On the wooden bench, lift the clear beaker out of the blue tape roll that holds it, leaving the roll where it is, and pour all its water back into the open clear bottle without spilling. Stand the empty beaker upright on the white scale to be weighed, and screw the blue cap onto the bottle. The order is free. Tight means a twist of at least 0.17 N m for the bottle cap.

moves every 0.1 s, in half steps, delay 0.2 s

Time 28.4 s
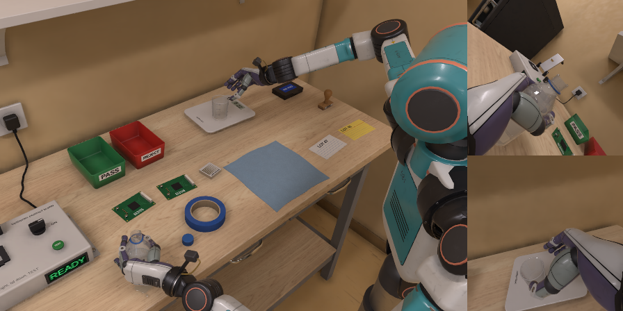C539 R513683570431571486480500598073t515503622i522591622m504592623r488592619l473592603e623617535 L456694411461502592592500539011t516470619i520437622m505451620r487444619l472410604e566698334

Ll500501501
R500498500
hold
hold
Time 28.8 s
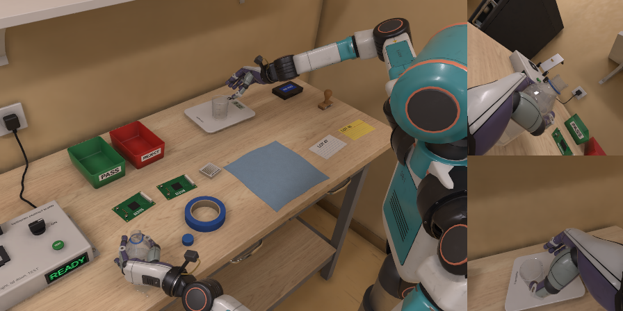C539 R513682570431571485480500598073t515503622i522591622m504592623r488592619l473592603e624616535 L456694411461502592592500539011t516470619i520437622m505451620r487444619l472411604e566698334

Ll500502500
hold
Rt500497500i500503499m500501500r500495500 Ll500499500
Rt500493500i501508498m501506500r500478497l501487503 Ll500495499
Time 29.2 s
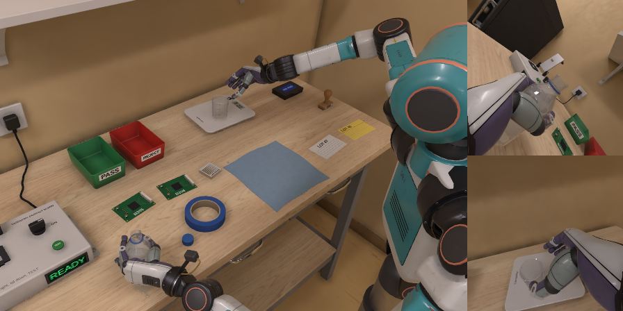C539 R513682570431571485480500598073t515503622i522591622m504592623r488592619l473592603e624616535 L456694411461502592592500539011t516470619i520437622m505451620r487444619l472412605e566698334

Rt500489500i502511497m502510500r501452481l504465499
Rt500490500i502509497m502511500r503449464l507449482 Ll501500500
Rl507459469
Rr502486477l505478473
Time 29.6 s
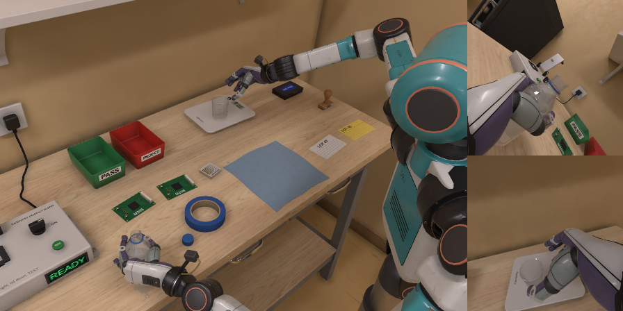C539 R513682570431571485480500598090t515495622i523601620m506600623r491555609l475566605e624616535 L456694411461502592592500539011t516470619i520437622m505451620r487444619l472408603e566698334

Rr502496491l503492483
Rr501499496l502497492
Rr500500498l502499496
R500498493503496499500t500504500i500497501m500497500l502500498 Ll500501501
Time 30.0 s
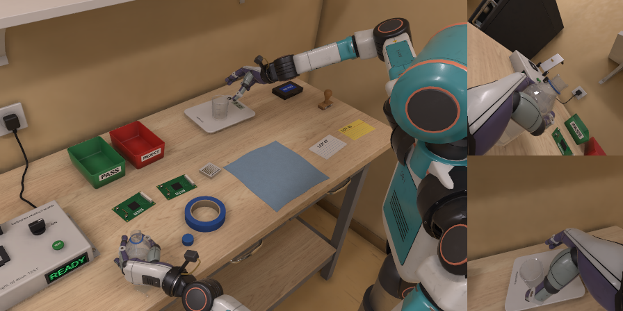C539 R513682570431571485480500598093t515491622i524604619m506605623r491531580l480533574e624616535 L456694411461502592592500539011t516470619i520437622m505451620r487444619l472410604e566698334

R496498476504492498500t500507500i500494502m500493500l501500499
R490494451508484495500t500510500i500491503m500491500
R484490421513474494500t500511500i500490502m500490500
R478488399517466492500t500511500i500490502m500489500
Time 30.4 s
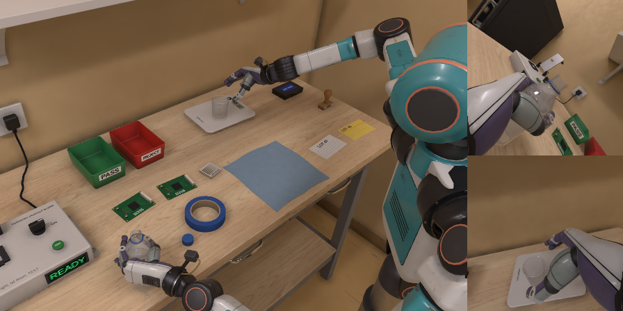C539 R513682567432572484475498597089t515496622i524599620m506600623r491532578l481532571e624616535 L456694411461502592592500539011t516470619i520437622m505451620r487444619l472411604e566698334

R476488388518462490500t500511500i500490501m500489500 Ll500502500
R475488385518462490500t500510500i500491501m500489500
R476490384518462490500i500493500m500495500 Ll500499500
R476490384518462490500t500505500i500495500m500495500 Ll500495499
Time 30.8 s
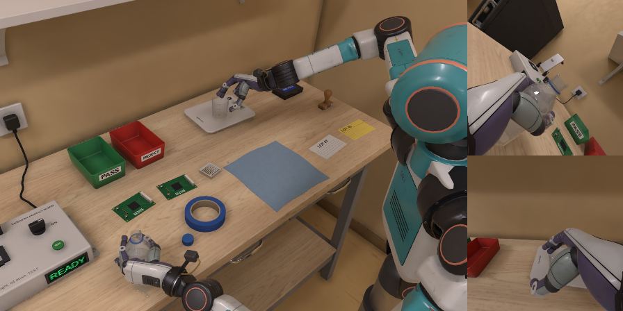C539 R508680544442579478451489586062t515509622i524586623m506586623r491532578l481532571e624615534 L456694411461502592592500539011t516470619i520437622m505451620r487444619l472412605e566698334

R475492385516462489500t500503500i500496500m500496500
R475492385516462489500t501500500m500495499l501500499 Ll501500500
R476492384518462490500t500496500i500499500m500499500l501500500
R476492384518460490500t500499500i500499500l501500500
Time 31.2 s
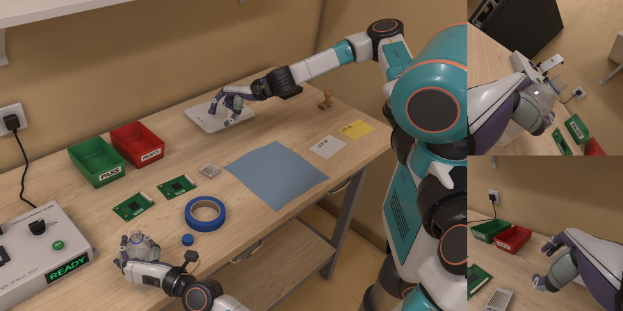C539 R503678518456586474427483567049t515516622i524580623m506579623r491532578l481532571e619617535 L456694411461502592592500539011t516470619i520437622m505451620r487444619l472408603e566698334

R474496384516460489500t500503500i500498500m500499500
R474500384516462489500t501515498i500493500m500492499r500499496l501500497
R476504384518462490500t500501500i500501500m501500500r500499500l501500500
R477504382517462492500t500498500i500502500m500502500e411552480 Ll500501501
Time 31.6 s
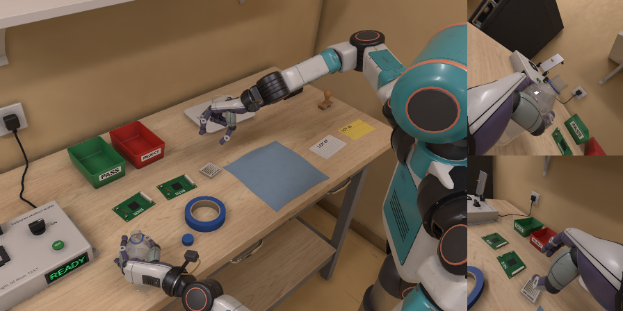C539 R498678492471593476410482540047t515516622i524578623m506578623r491532578l482532571e608626536 L456694411461502592592500539011t516470619i520437622m505451620r487444619l472410604e566698334

R475504382517462492500r500500501e404544473
R475510385518462490500i500501500
R478524389518464490500m500501500
R479538395515466491500
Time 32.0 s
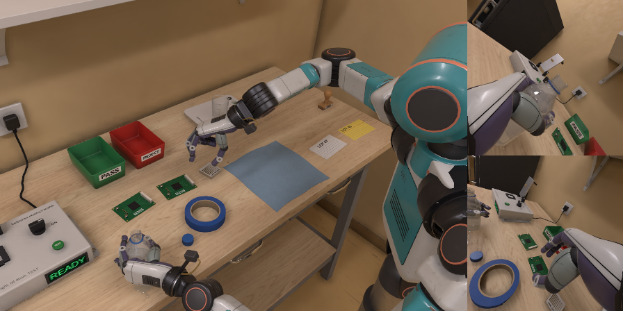C539 R494679467484597483402486510046t515517622i524578623m506578623r492531578l482532570e588638532 L456694411461502592592500539011t516470619i520437622m505451620r487444619l472411604e566698334

R480552397514468492500 Ll500502500
R481560403514470492500e425536443
R482562408514472492500e430530439 Ll500499500
R485552422513476494500 Ll500495498
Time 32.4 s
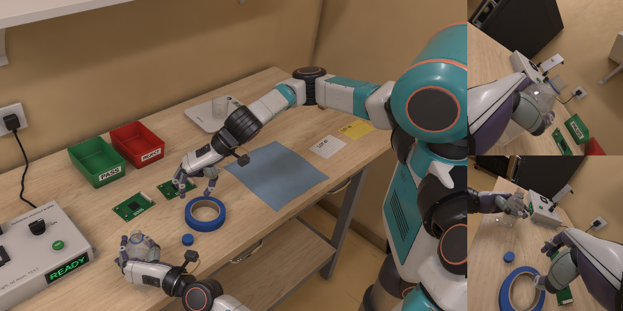C539 R489689444495600492402493482046t515517622i524578623m506579623r492531578l482532570e568648520 L456694411461502592592500539011t516470619i520437622m505451620r487444619l472412604e566698334

R490536444508482495500
R496522469504490498500 Ll501500500
R499508487
hold
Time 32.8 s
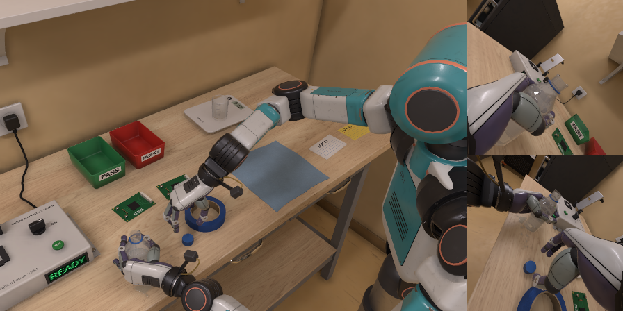C539 R486699429500600500406500466046t515517622i524578623m506579623r492531578l482532570e555653508 L456694411461502592592500539011t516470619i520437622m505451620r487444619l472408603e566698334

hold
hold
hold
Ll500501501
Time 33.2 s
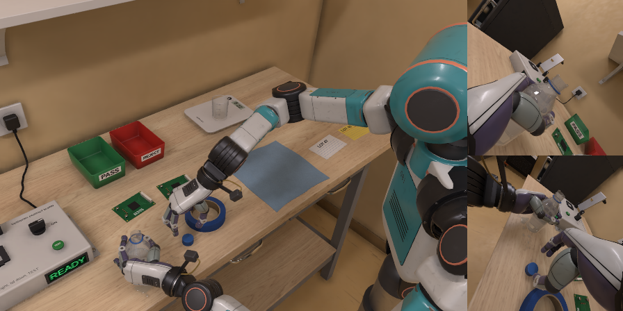C539 R486700428500600500406500466046t515517622i524578623m506579623r492531578l482532570e554654506 L456694411461502592592500539011t516470619i520437622m505451620r487444619l472410604e566698334

hold
hold
hold
hold
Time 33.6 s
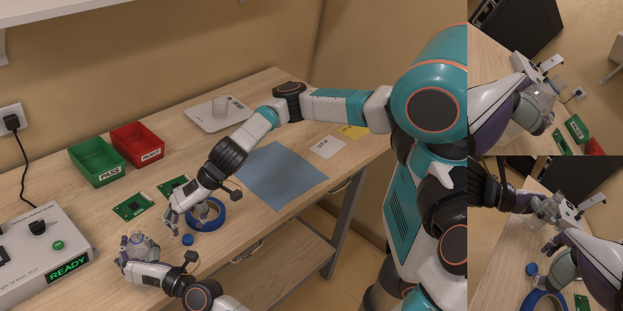C539 R486700428500600500406500466046t515517622i524578623m506579623r492531578l482532570e554654506 L456694411461502592592500539011t516470619i520437622m505451620r487444619l472410604e566698334

Ll500502501
R502500501
R502514501
R502532501499498502500
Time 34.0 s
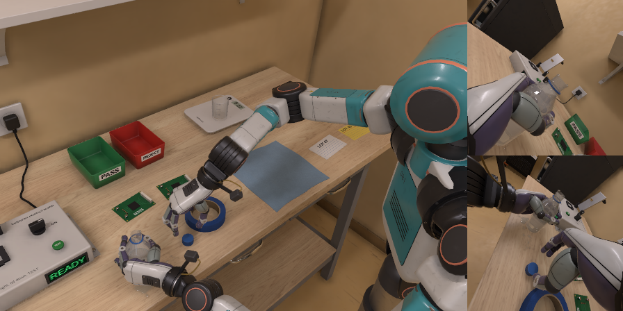C539 R486700428500600500406500466046t515517622i524578623m506579623r492531578l482532570e554654506 L456694411461502592592500539011t516470619i520437622m505451620r487444619l472412605e566698334

R502544501
R502546501500500500500
R503534499 Ll501502500
R500518500
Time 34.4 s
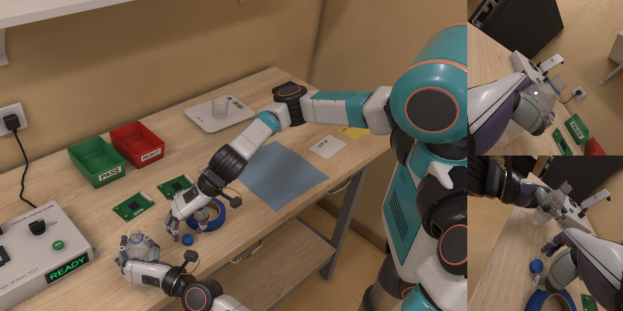C539 R486708429500600500406500465046t515517622i524578623m506579623r492531578l482532570e556657506 L456694411461502592592500539011t516470619i520437622m505451620r487444619l472412605e566698334

R499508497 Ll501500500
Ll500496499
hold
Ll500499500
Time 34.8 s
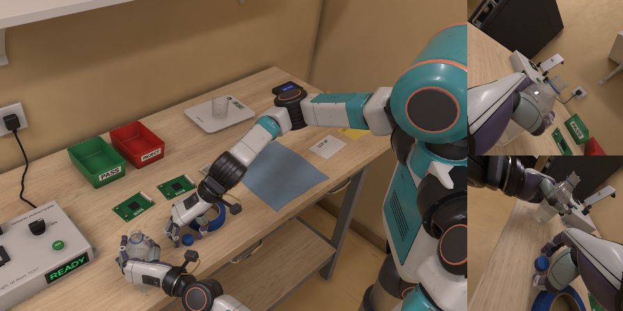C539 R486712428500600500406500465046t515517622i524578623m506579623r492531578l482532570e556659506 L456694411461502592592500539011t516470619i520437622m505451620r487444619l472413605e566698334

hold
R501498503
hold
Ll500502500
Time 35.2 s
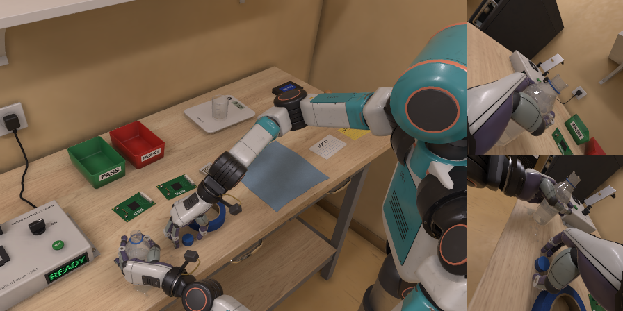C539 R486712428500600500406500465046t515517622i524578623m506579623r492531578l482532570e556659505 L456694411461502592592500539011t516470619i520437622m505451620r487444619l472411604e566698334

hold
Rt500503500i500496500m500497500 Ll500499500
R501498498500502500500t500504500i500495500m500495500 Ll500495499
Rt500504500i500495500
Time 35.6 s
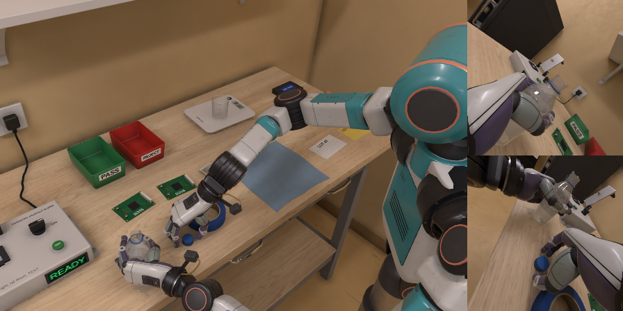C539 R486712428500600500406500465046t515517622i524578623m506579623r492531578l482532570e556659506 L456694411461502592592500539011t516470619i520437622m505451620r487444619l472413604e566698334

R500500500t500504500i500494500m500496500 Ll501500500
Ri500494500m500496500
Rt500503500i500494500m500496500
Rt499504500i500494500m500496500
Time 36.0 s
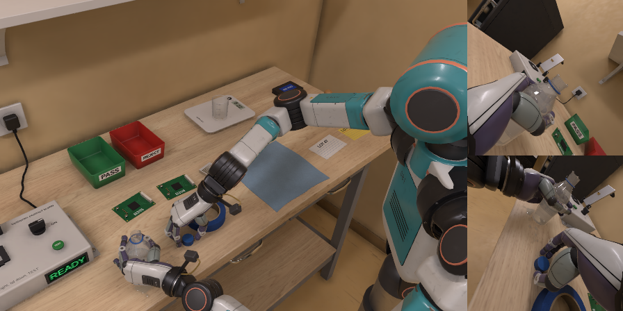C539 R486712428500600500406500466035t516522622i524571623m506573623r492531578l482532570e556660505 L456694411461502592592500539011t516470619i520437622m505451620r487444619l472409604e566698334

Rt499504500i500494499m500496500
Rt500504500i500494499m500496500
Rt500499500i500499500m500496500 Ll500501501
Ri500501500m500496500
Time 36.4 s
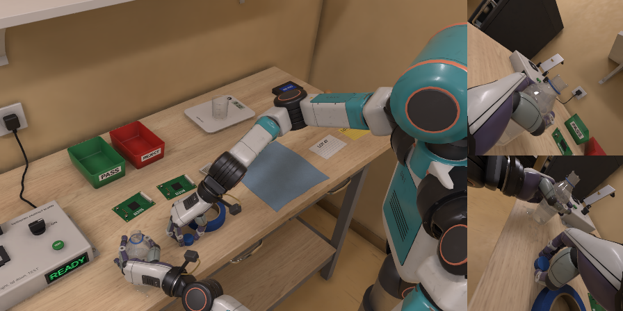C539 R486712428500600500406500466026t515525622i524564623m506568623r492531578l482532570e556660505 L456694411461502592592500539011t516470619i520437622m505451620r487444619l472410604e566698334

Rm500496500
Rm500498500
Rt501510498i499495499m500497499r500500498l501500499
Rt502517496i499492499m500495498r500499496l501499497 Ll500502500
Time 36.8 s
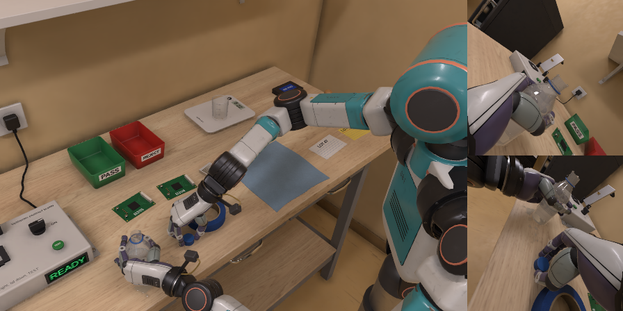C539 R486712428500600500406500466026t515523622i524565623m506564623r492531578l482532570e556660505 L456694411461502592592500539011t516470619i520437622m505451620r487444619l472411604e566698334

Rt501511497i499495499m500497498r500499496l502499496
Rt501512497i499494499m500495498r500499496l502499496 Ll500499500
Rt501513496i499492498m499493497r500499496l502500496 Ll500495499
Rt501514496r500499496l501499496
